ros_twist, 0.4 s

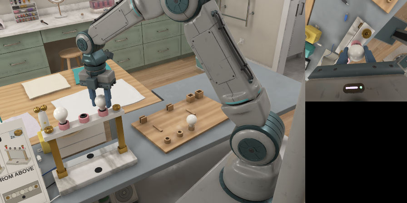R 563 122 270, 0 0 -100, -89 -45 0, 43. Camera -158 560 759, 62 -59 -51, -71 -70 -5

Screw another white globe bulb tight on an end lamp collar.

twist: {linear: {x: 0.000, y: 0.000, z: 0.000}, angular: {x: 0.00, y: 0.00, z: -0.02}}
gripper: {position: 0.054}
